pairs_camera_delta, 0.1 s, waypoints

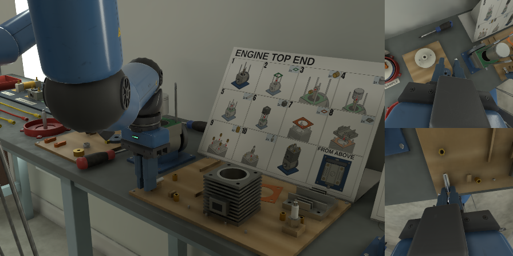R -95 114 898, 0 95 31, 76 20 -62, 9. L -198 -149 1167, 65 66 38, 23 31 -92, 24. Base. Camera 415, 0 -95 -31

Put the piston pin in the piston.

R: position x=+0 y=-22 z=+3 rotation rx=+0.2 ry=+0.5 rz=+0.2 grip=-9 | L: position x=+0 y=+0 z=+0 rotation rx=-0.5 ry=-0.7 rz=+0.2 | base forward=+0 left=+0 turn_left=+0.0
